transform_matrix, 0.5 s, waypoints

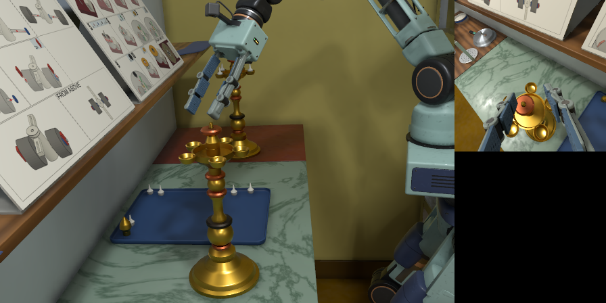R 478 357 387, 28 63 -72, 92 -40 1, 53. Base. Camera 110 1185 630, 34 -87 -36, -94 -34 -7
matrix: 0.284 0.916 0.285 0.478 0.664 -0.402 0.631 0.357 0.692 0.010 -0.722 0.387; gripper: 0.053
base: 0.000 0.000 0.000

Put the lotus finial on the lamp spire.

matrix: 0.490 0.760 0.426 0.569 0.583 -0.649 0.488 0.312 0.648 0.009 -0.762 0.342; gripper: 0.049
